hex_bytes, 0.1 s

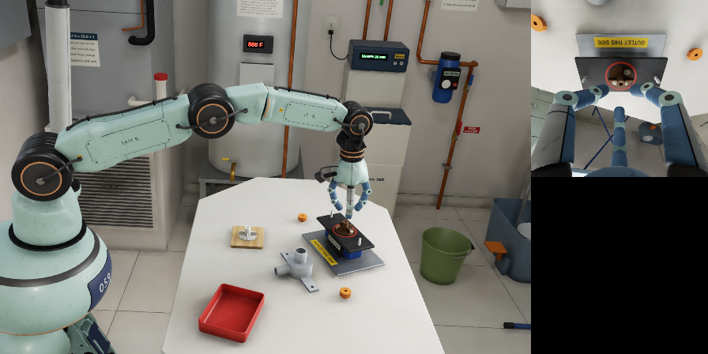R 254 670 1157, 8 100 2, 11 -3 99, 36, tips 0 -26 147, 23 13 147, -23 13 147. Base. Camera 807, 2 45 89, 100 -5 0

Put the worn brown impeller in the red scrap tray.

804803828800800800BF8800800800800800800800800800800800800
